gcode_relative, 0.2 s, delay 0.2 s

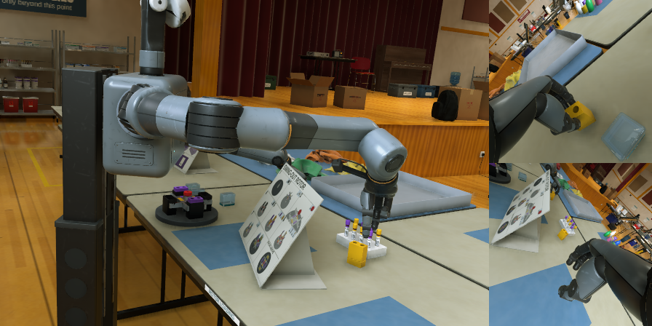R 610 -226 1061, 0 0 -100, 35 94 0, 45, tips 17 16 123, 26 78 124, 6 78 124, -13 40 66. L 526 626 871, 0 0 -100, -89 -46 0, 25, tips 17 -25 124, 25 -67 126, 6 -67 125, -13 -40 67. Base. Camera 330 -1251 1425, -1 97 -23, 100 3 8

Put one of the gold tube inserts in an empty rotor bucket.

T1 G91 G1 X0.0 Y0.0 Z0.0 A0.0 B0.0 C0.0 S45.3
T2 G91 G1 X0.1 Y0.1 Z5.3 A0.0 B0.0 C0.0 S7.3
T2 M100 (thumb) 1.2 -8.5 -6.8
T2 M100 (index) -0.9 6.4 -2.9
T2 M100 (middle) 0.0 4.3 -2.9
T2 M100 (ring) 0.0 -0.1 -1.7
